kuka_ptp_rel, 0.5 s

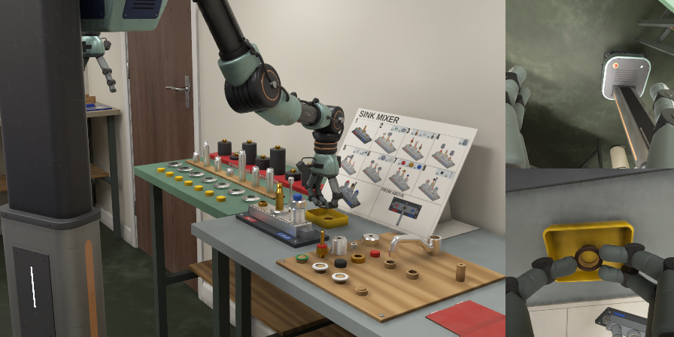R joints 16 14 59 14 -76 -66, 485 -357 37, 0 0 -100, 52 86 0, 20, tips 0 -21 129, 12 17 130, -12 16 131. L joints -43 141 119 -70 30 -52, 411 362 322, 0 0 -100, 0 -100 0, 126, tips 0 75 145, 12 -74 147, -12 -74 147. Torso joints 944. Base. Camera -973 -981 531, 84 48 -24, 50 -87 0

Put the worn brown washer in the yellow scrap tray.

R: PTP_REL {A1 2.20, A2 -0.90, A3 -7.87, A4 -0.66, A5 5.61, A6 -1.27}
R: GRIP(4.9)
L: PTP_REL {A1 0.06, A2 -0.09, A3 0.08, A4 -0.17, A5 0.05, A6 0.13}
